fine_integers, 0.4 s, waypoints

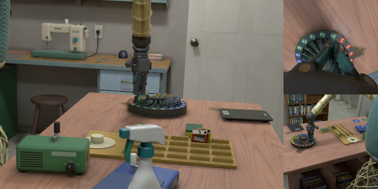R 758 29 861, 0 0 -100, -7 100 0, 2. Base. Camera -16 -1784 1271, 39 90 -21, 92 -39 4
75787,2868,86109,-1170,31376,28,223,0,0,0

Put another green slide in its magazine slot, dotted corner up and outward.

75797,2844,84975,-1173,31369,26,1,-6,0,-3
